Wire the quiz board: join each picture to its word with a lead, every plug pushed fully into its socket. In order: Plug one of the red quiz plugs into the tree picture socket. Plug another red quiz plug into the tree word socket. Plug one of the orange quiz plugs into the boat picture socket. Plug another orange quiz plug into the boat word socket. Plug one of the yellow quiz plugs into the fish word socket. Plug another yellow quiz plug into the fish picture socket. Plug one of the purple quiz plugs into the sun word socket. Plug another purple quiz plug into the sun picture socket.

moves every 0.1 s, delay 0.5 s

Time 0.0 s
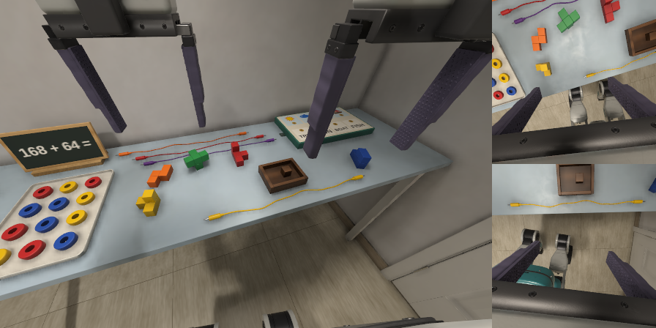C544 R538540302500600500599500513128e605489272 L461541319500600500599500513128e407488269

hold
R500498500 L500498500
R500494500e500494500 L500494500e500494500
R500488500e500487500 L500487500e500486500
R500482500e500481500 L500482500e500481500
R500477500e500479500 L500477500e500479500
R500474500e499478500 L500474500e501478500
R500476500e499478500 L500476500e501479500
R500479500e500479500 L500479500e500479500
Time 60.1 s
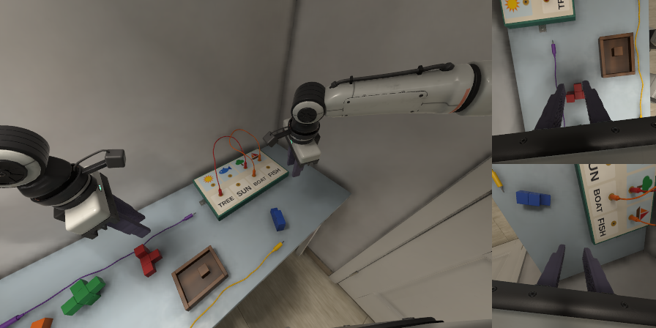C544 R539601350515595527476477594035e595518302 L432602301513598512563501422034e365537245

R499500500
hold
R499501500
R498500500
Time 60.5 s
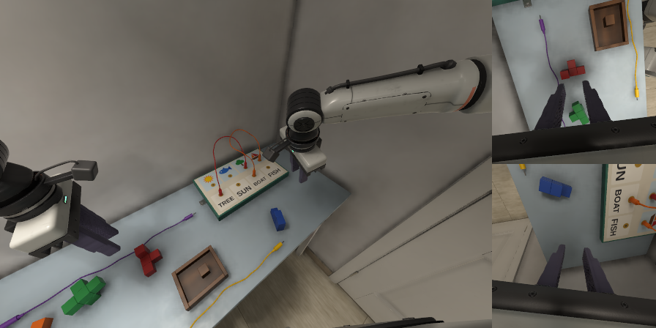C544 R541600344524593527463483591035e593516302 L422601292508600504557499418034e363537237

R499500500
hold
hold
B496500500
B485500500
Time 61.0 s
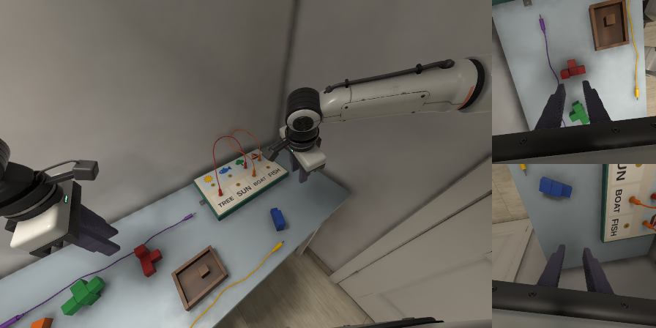C544 R541600344524593526463484592035e592516302 L422601292508600504557499418034e363537237

B470500499
B456500499
B448500499
B445500499
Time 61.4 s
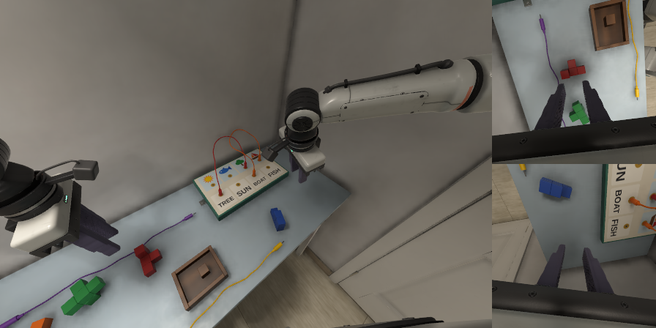C544 R540600344524593526463484592035e592516302 L422601292508600504557499418034e363537237

L500500500 B448500499
B457500499
B469500499
B484500500
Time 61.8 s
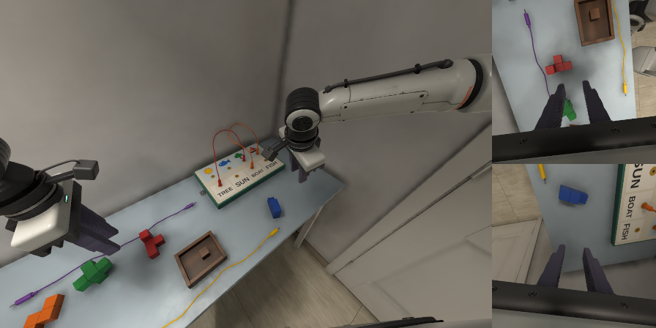C544 R541600344524593526463484592035e592516305 L422601292508600504557499418034e363537240

hold
hold
hold
hold
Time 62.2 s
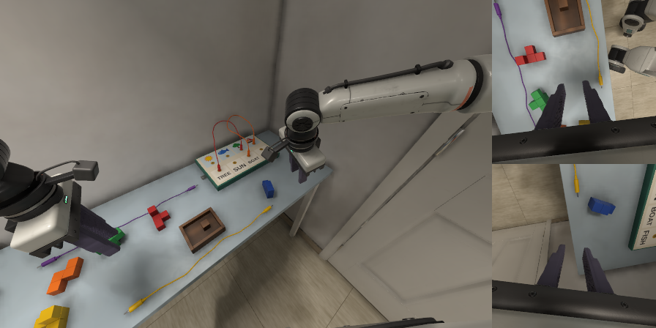C544 R540600344524593527463483591035e592516305 L422601292508600504557499418034e363537239

hold
hold
R497502500500499499500 L500501500
R484514499501497493500 L500508499499500501500
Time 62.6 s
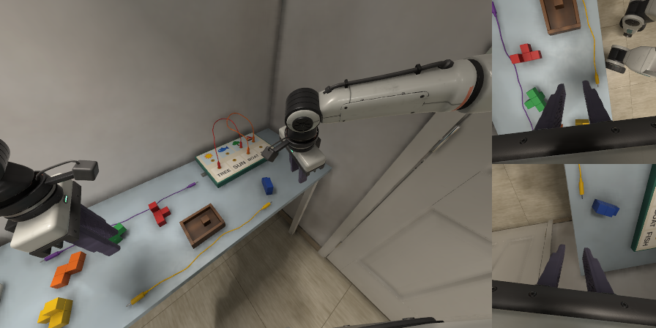C544 R541600344524593526463484592035e592516302 L422601292508600504557499418034e363537237

R471527499502494487500 L500516499499500502500
R466534500503493484500 L500520500499500502500
R468536499503493483500 L501520499499500502500
R473539498503492484500 L501519499499500502500
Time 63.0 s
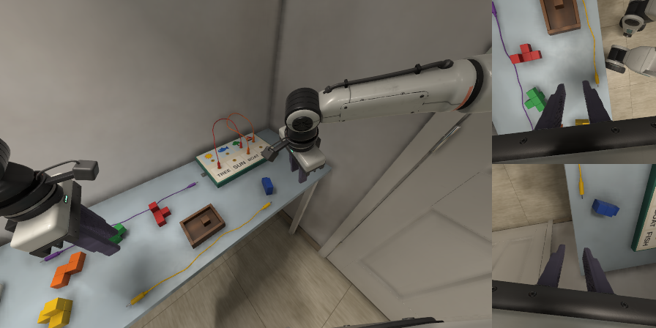C544 R540600344524593527463484592035e592516302 L422601292508600504557499418034e363537237

R478541499503492485500e439532504 L501519499498500502500
R485541500503493486500e448533499 L501519499
R491536500503494488500e459533496 L501518499499500502500
R495521500502496493500e478520496 L501511499
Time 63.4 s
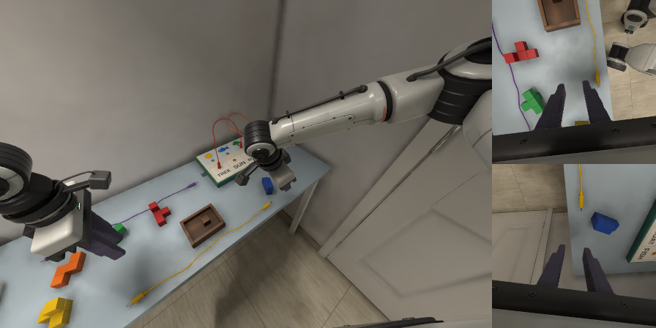C544 R528612344540586532453489587035e573520310 L422608292505600502557499418034e364538239

R499507500e493507499
R500500500e502499500
Re501497500
hold
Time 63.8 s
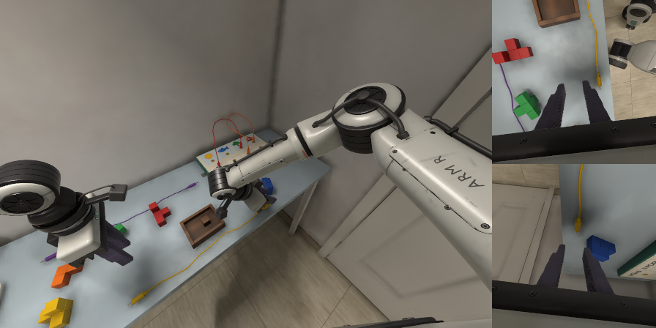C544 R520631343555573540442499582035e546535313 L422618291502600500557499418034e364541242

hold
hold
hold
R501500501
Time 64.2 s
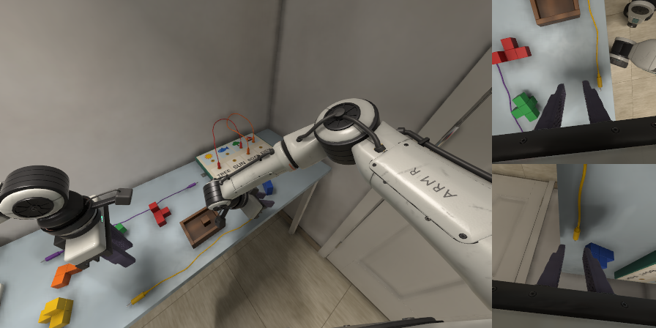C544 R519634344557571542440500580035e540540312 L422619291501600500557499418034e365542244

hold
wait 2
R500509501500500500488
R500519501e502520500
R501521500e504524500
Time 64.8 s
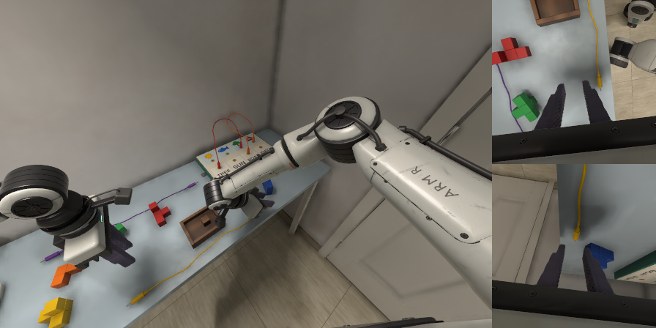C544 R519633344557571542440500580035e540539312 L422619291501600500557499418034e365542244

R501517500e502518499
R500511500
R499508500
R499504500
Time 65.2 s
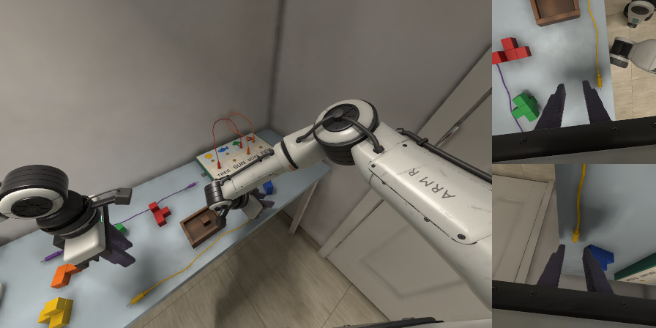C544 R519636344557571542440500580035e540540312 L422619291501600500557499418034e365542244

hold
R500503500499499500478
hold
hold
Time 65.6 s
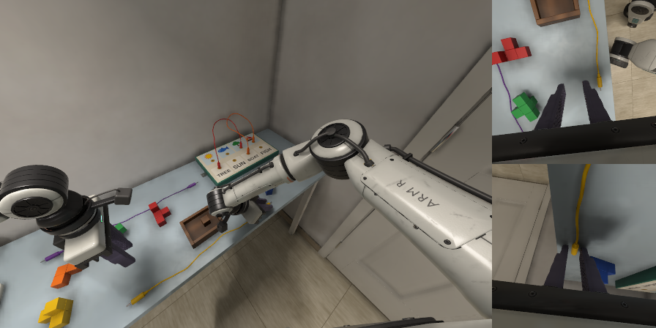C544 R520643344557571542440500580022e540548312 L422619291501600500557499418034e365542244

L500500501
R501503498
hold
hold
hold
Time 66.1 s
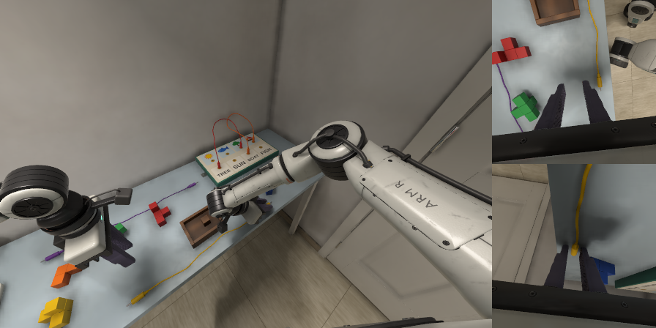C544 R519643344557570543440500580017e540549312 L422619291501600500557499418034e365542244

R501495498498503506500 L502500491496499506500
R501487497497505511500 L503501481491499512500
R501484499498507514500 L504501479490499514500
R500487498498507515500 L504503479490499514500
R499488498497507515500 L503506480490499514500
R498489498497507515500 L503509482490499514500e522504536
